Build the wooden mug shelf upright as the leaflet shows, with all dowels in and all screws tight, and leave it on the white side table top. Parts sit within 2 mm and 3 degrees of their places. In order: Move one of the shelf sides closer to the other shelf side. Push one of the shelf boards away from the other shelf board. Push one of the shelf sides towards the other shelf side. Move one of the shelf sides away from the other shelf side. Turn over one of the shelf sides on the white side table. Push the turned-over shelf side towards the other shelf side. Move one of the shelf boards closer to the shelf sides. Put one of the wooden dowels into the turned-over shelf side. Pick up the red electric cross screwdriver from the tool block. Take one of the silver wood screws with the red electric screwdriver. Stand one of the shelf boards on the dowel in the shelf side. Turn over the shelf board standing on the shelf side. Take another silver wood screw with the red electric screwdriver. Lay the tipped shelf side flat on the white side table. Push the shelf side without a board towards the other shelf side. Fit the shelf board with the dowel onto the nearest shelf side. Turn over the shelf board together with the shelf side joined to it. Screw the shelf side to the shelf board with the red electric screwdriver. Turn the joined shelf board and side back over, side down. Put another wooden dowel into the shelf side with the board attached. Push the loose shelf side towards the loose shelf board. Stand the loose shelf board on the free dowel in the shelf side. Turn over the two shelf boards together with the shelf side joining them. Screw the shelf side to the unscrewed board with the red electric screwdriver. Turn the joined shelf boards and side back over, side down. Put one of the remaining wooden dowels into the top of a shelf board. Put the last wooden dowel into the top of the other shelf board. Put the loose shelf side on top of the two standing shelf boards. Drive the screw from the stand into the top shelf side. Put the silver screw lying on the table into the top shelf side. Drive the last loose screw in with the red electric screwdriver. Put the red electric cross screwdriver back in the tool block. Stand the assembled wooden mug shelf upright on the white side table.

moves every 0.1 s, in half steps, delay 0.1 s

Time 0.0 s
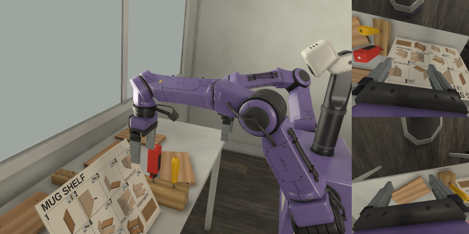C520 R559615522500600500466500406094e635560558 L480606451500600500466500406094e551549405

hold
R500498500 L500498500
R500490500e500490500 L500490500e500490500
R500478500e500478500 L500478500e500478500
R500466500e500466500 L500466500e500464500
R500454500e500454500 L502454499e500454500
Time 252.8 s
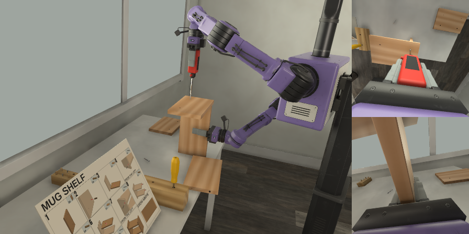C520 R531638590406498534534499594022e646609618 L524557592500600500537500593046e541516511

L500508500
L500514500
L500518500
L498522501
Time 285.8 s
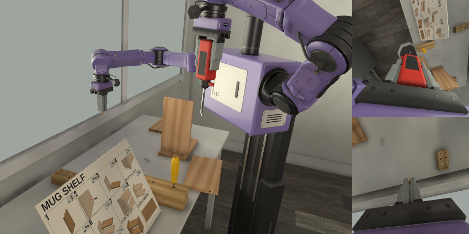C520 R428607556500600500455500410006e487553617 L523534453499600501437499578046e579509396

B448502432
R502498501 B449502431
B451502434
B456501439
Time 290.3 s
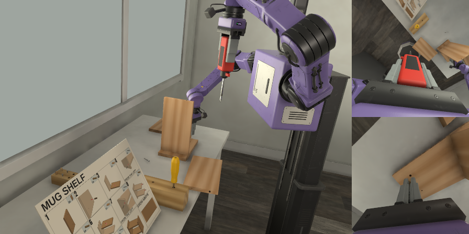C520 R532659620500600500431500427006e589557660 L542534488499600501471499596046e572509415

R500528500
R500522500
R500514500
R500510500
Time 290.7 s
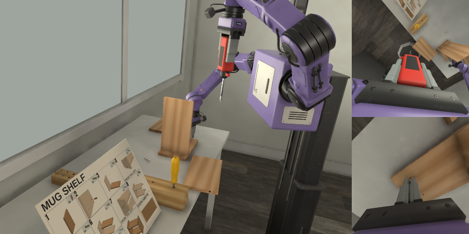C520 R532663620501600499431500427006e587558660 L542534488499600501471499596046e572509415

R500510500
R500510500
R500512500
R500514500
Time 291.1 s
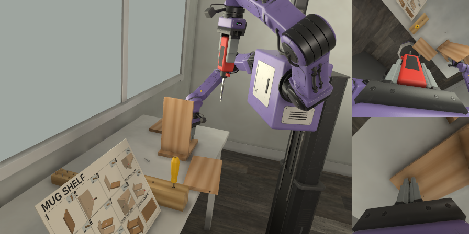C520 R532665620501600500431500427006e586559659 L542534488499600501471499596046e572509415

R502518500
R502520500
R502522500
R502524500
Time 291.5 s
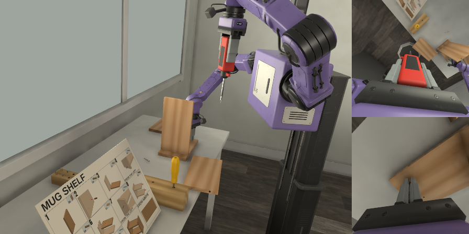C520 R532666620500600500431500427006e585560659 L542534488499600501471498596046e572509415

R502524500
hold
hold
hold
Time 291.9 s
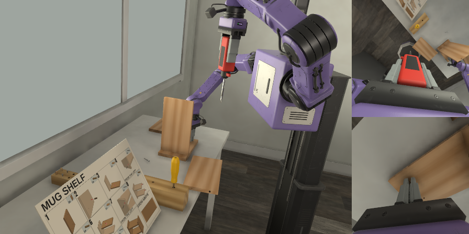C520 R532667620500600500431500427006e585560659 L543534488499600501471498596046e572509415

R502510500500500500515
R500500500500500500514
R498492502
hold
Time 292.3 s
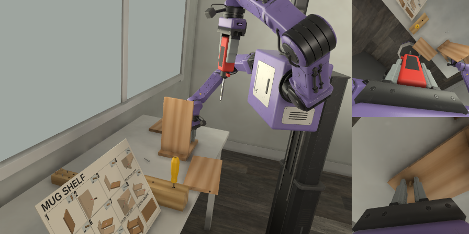C520 R532669620500600500431500427020e584561659 L542534488499600501471499596046e572509415

hold
hold
hold
hold
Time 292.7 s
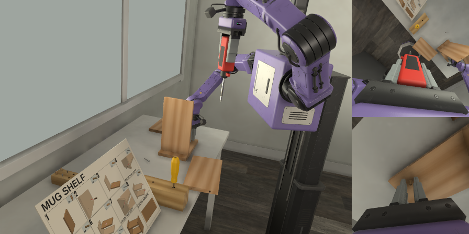C520 R532667621500600500431500427020e585560659 L542534488499600501471498596046e572509415

R500500500
hold
hold
hold
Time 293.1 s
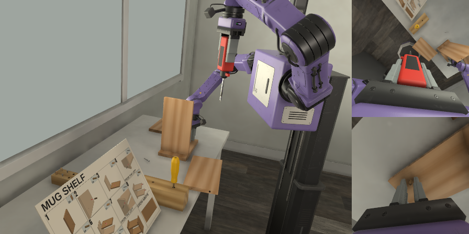C520 R532668621500600500431500427020e585560659 L542534488499600501471499596046e572509415

hold
hold
R500456500
R500420500
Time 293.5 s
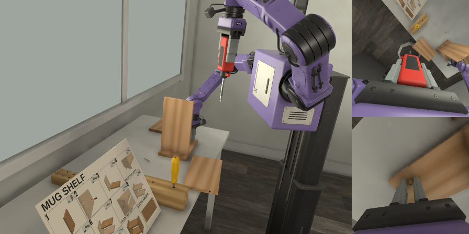C520 R532667621500600500431500427020e585560659 L542534488499600501471499596046e572509415

R500420500
R502450500
hold
hold
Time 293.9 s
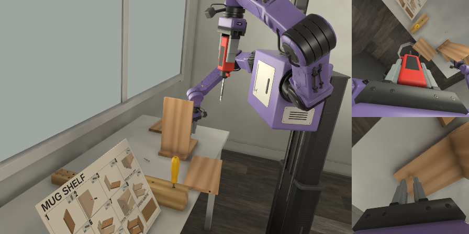C520 R532657621500600500431500427020e590556661 L542534488499600501471498596046e572509415

hold
hold
B503500496
B513500486
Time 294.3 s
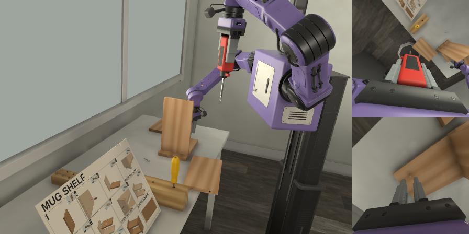C520 R532656621500600500431500427020e590556661 L542534488499600501471499596046e572509415

B528499470
R496504502 B542498456
B553498445
L484502507 B559497439
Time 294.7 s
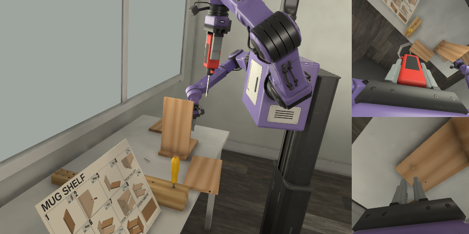C520 R529656629499600500424500435020e590556663 L527534496498600502480498598046e553509419

B562496434
R504500501 B560496436
B554497444
B545498454
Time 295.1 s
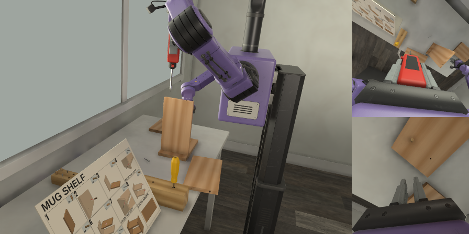C520 R523656647500600500413500450020e591556668 L495534517500600501499499600046e508509436

B533499466
B519499481
R505496496
R505496496 L514494491
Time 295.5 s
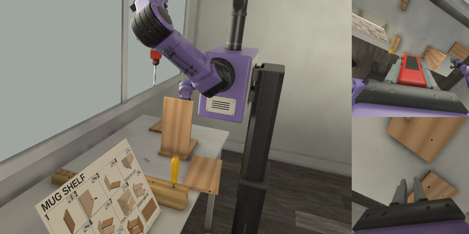C520 R521657655500600500410500457020e591556671 L482534529500600501507499600046e485509449

R503496497
hold
hold
hold
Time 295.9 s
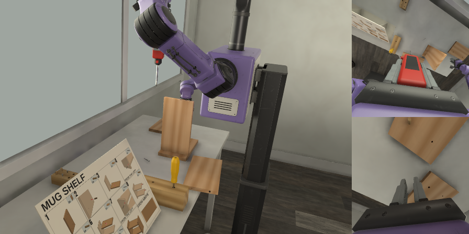C520 R522656654500600500410500457020e591556671 L484534527499600502507498600046e485509448

hold
hold
hold
hold
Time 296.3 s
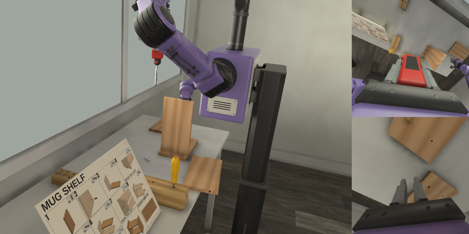C520 R522656655500600500410500457020e591556671 L484534527499600502507499600046e485509448

hold
R488498508500516500540
R479496518500532500540
R468494524500544500540
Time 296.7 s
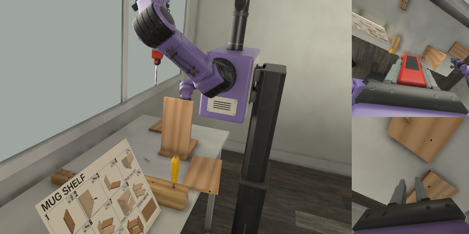C520 R521656655500600500408500461041e591556671 L483534528499600501507499600046e485509448

R465494527500550500534
R463494528500552500500
R464492530500552500500
R464492530500550500500
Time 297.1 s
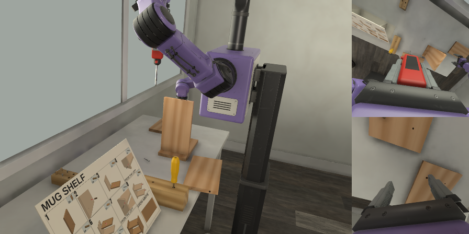C520 R516655659500600500401500487090e587557671 L483534528499600502507499600046e485509448

R466492529500550500500
R465494527500550500500
R463494528500552500500
R463494528501552502500
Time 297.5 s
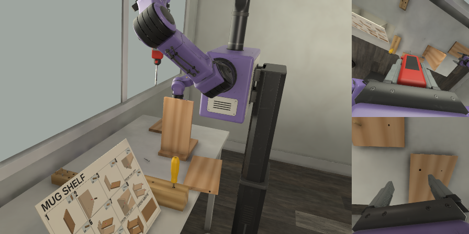C520 R510654664500600500401500515090e583558672 L484534527499600502507499600046e485509448

R463492528501552502500
R464492530500550500500
R466492529500550500500
R463494528500550500500
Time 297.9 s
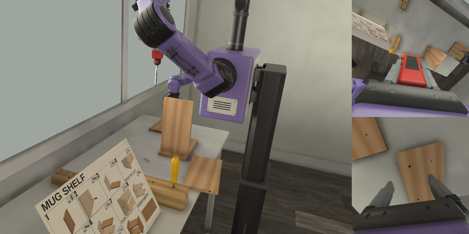C520 R504653669500600500410500543090e579559672 L483534528499600502507499600046e485509448

R463494528500550500500
R463494528500550500500e471516497
R465492527500552500500
R465494527502552499500
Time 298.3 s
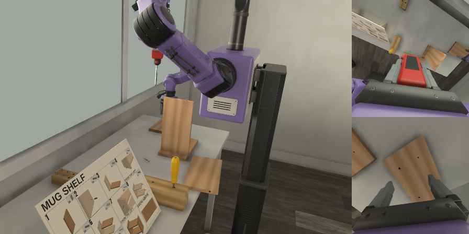C520 R498652673500600499425501567090e574560672 L483534528499600502507499600046e485509448

R465494527503552501500
R463494528503550501500
R463492528501550502500
R463492528500550500500
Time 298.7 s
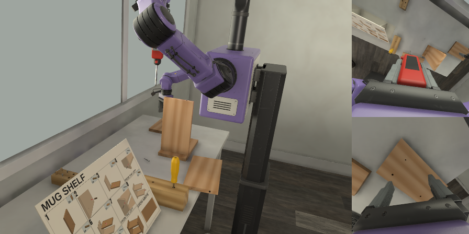C520 R492651678500600500448500585090e569562671 L483534528499600502507499600046e485509448

R465492527500550500500
R466494529500552500500
R465494527500552500500
R464494530500552500500
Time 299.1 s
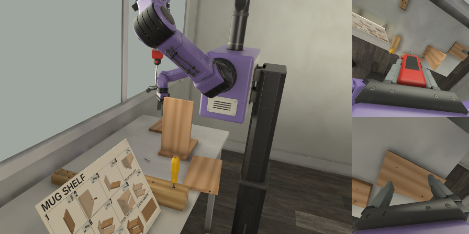C520 R487650683500600500474500597090e564563670 L483534528499600502507499600046e485509448

R463494528500550500500
R463494528501550502500
R463498528503550501500
R466502529503550501500
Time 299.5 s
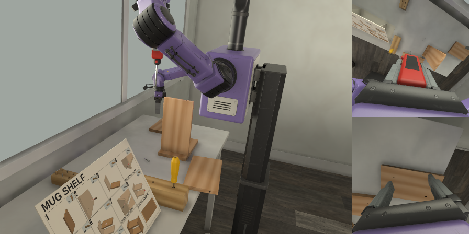C520 R481649687500600499502501600090e558564669 L483534528499600502507499600046e485509448

R465512527502550499500
R470540523500542500500
R476566517500534500500
R487562511
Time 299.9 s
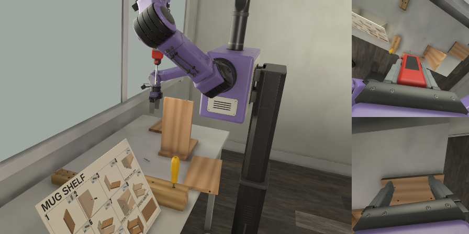C520 R475653691500600500528500596090e550567666 L484534527499600502507499600046e485509448

hold
hold
hold
hold
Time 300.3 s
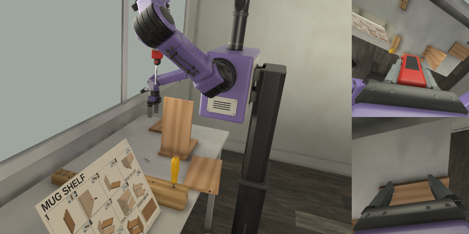C520 R474659692500600500534500594090e545571662 L483534528499600502507499600046e485509448

hold
R502528499
R504554499
R506572498
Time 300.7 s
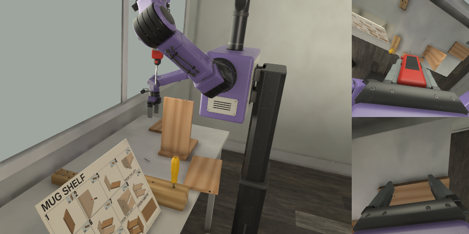C520 R474661692500600500534500594090e545571662 L483534527499600502507499600046e485509448

R508570497
R513554495
R523536492
R535518490
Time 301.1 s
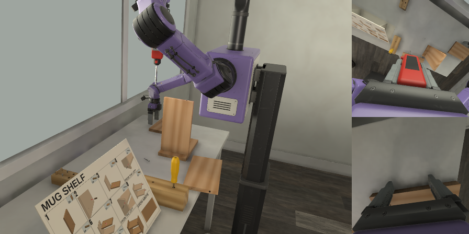C520 R476671692500600500534500594090e542577658 L483534528499600502507499600046e485509448

R548506485e565496532
R562500478501500502500
R579500472
R587500469
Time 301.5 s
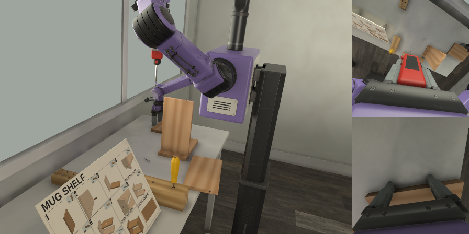C520 R483673689500600500534500594090e550577662 L483534527499600502507498600046e485509448

R590500468
R592500467
R592498467
R592500467
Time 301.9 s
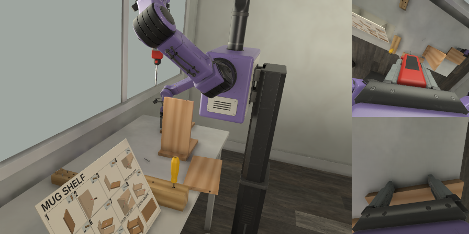C520 R497673684499600501534500594090e564573668 L483534528499600502507499600046e485509448

R592500467
R590502468
R592500467
R590500468
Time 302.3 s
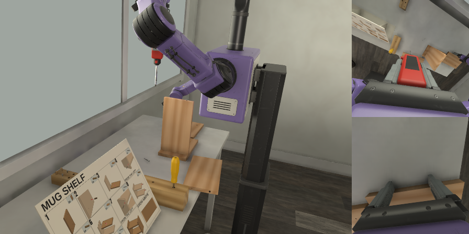C520 R511673679499600501534500594090e577568670 L483534528499600501507499600046e485509448

R590500468
R590500468
R592502467
R590500468
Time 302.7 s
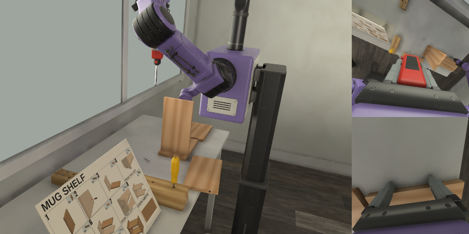C520 R525673674499600501534500594090e586562671 L483534528499600501507499600046e485509448

R592502467
R588500466
R590500466
R590500466
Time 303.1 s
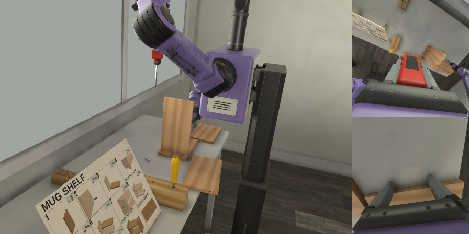C520 R539673669499600501534500594090e595556670 L483534528499600501507499600046e485509448

R588500468
R588500468
R583500470e526462489
R572500474
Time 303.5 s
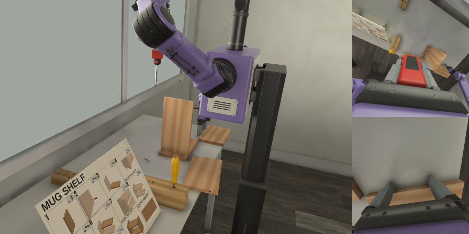C520 R553673664499600500534500594090e601550668 L483534528499600501507499600046e485509448

R560500478
R538500487
hold
hold
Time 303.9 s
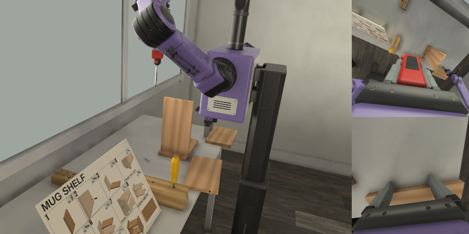C520 R562673661499600500534500594090e604546666 L483534528499600502507499600046e485509448

hold
hold
R492468503499498498500 L468526494
R487434507 L436556489
R483402506 L409582482
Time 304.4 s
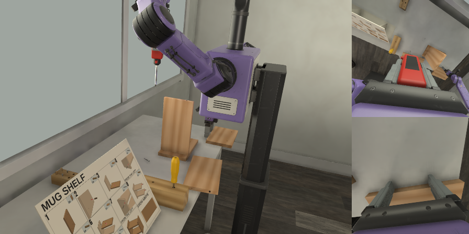C520 R563672661500600500534500594090e605545666 L483534528499600502507498600046e484509448

R486396503 L397590480
R491422499 L393592479
R497456499 L395592480
L396592482498502501500
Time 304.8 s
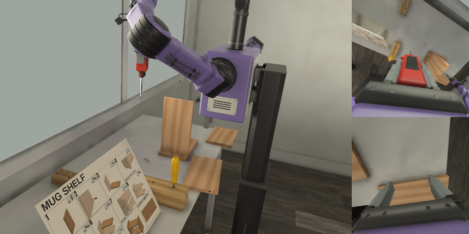C520 R560657661500600500534500594090e611536662 L467548525500600502507498600046e482516445

L397592484
L394592483
L393592481
L395592480
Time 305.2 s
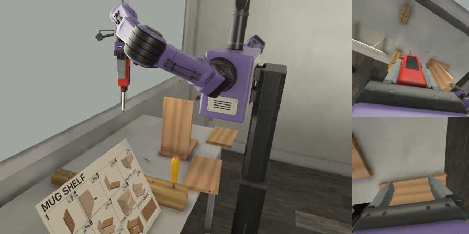C520 R560655662500600500533500594090e612534661 L451563522500600501508499600046e479523444

L395592480
L396592482
L396592482
L394592483
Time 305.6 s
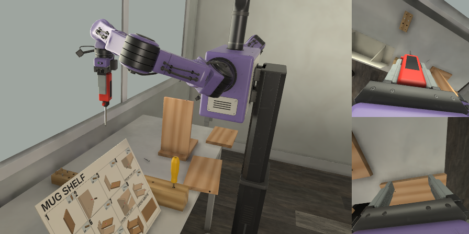C520 R560655661500600500533500594090e612534661 L434578519500600501508499600046e475528446

L393592481
L393592481
L396594482e466546548
Re496494501 L400596483499502503500
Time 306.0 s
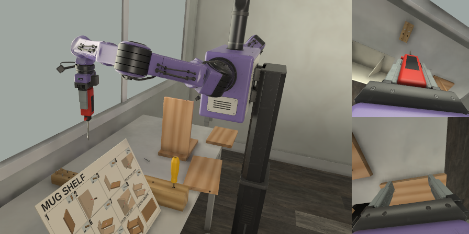C520 R560655661500600500533500594090e612534661 L417594516501600501508499600046e470533452

L407596484
L426596488
L446592492501500502500
L468582494
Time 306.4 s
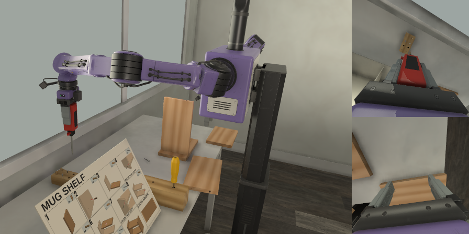C520 R560655661500600500533500594090e611534661 L402609514501600500509500600046e465541461

L485570499
L496546501
hold
hold
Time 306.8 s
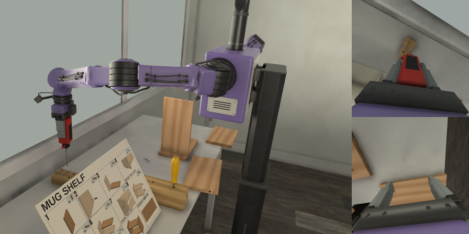C520 R560655661500600500533500594090e611534661 L398622513500600500509500600046e464547465

hold
hold
L499502498
L499508498
L499510498
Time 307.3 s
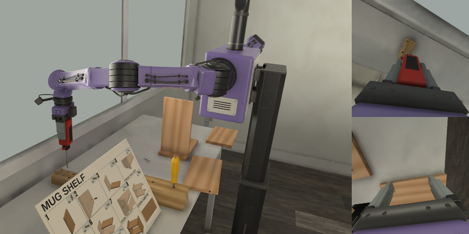C520 R560655661500600500533500594090e611534661 L398623513500600500509500600046e464548465

L500510500
L500506500
L500504500
hold
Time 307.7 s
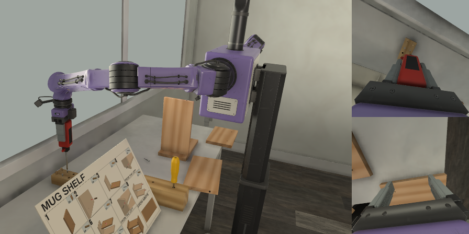C520 R560655661500600500533500594090e611534661 L397625513500600500509500600046e463549465

hold
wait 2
L502500499
L502502499
L502504499
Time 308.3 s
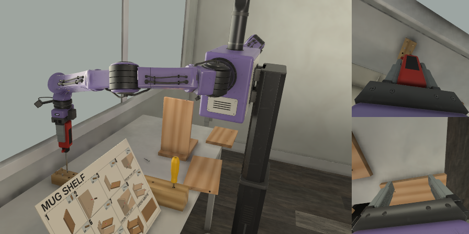C520 R560655661500600500533500594090e611534661 L397626513500600500509500600046e463549465

hold
L500502500
L500502500
L500502500
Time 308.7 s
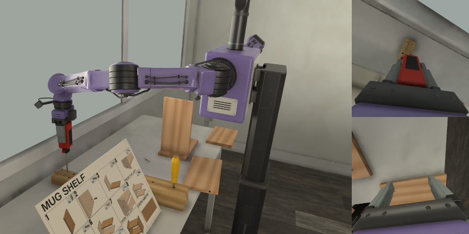C520 R560655661500600500533500594090e611534661 L397626513500600500509500600046e463549465

L500502500
hold
L500504500
hold
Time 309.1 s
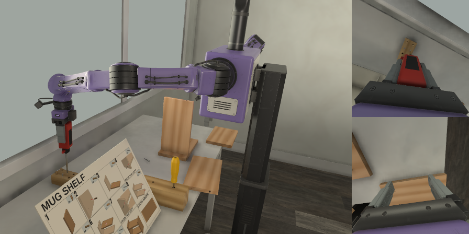C520 R560655661500600500533500594090e611534661 L397627513500600500509500600046e463550465

hold
L500462500
L503420501
L514386510
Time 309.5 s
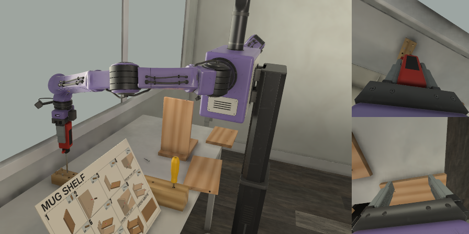C520 R560655662500600500533500594090e611534661 L397626513500600500509500600046e463549465

L532376518497500499500
L553384534
L567392544
L576400551
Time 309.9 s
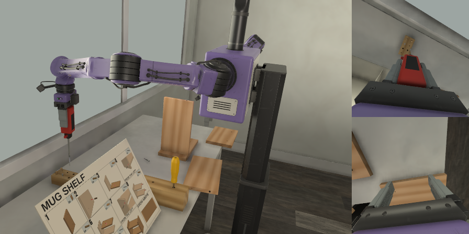C520 R560655661500600500533500594090e611534661 L401608515500600500509500600046e465540462

L581402554
L583404553
L585404554
L585404554
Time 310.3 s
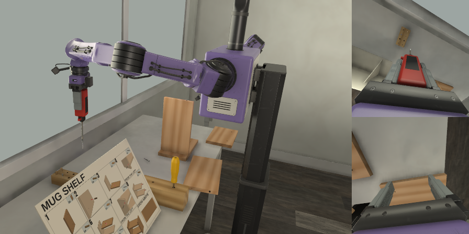C520 R560655661500600500533500594090e611534661 L413593523500600499509501600046e467533460

L583402555
L583402555
L583404555
L583404555
